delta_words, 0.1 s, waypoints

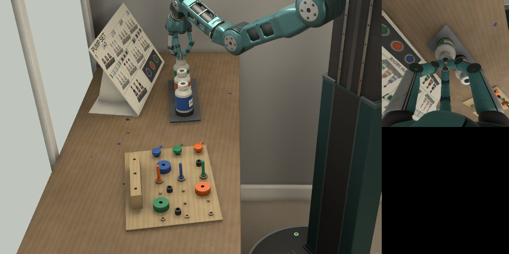R -85 938 1884, 0 100 0, 34 0 -94, 10, tips 0 -13 152, 12 7 152, -12 7 152. Base. Camera 1094, -3 56 83, 100 5 0

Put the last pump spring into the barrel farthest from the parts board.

R up 2 cw 1 close 10t500507497i490492495m509491494 B501500500
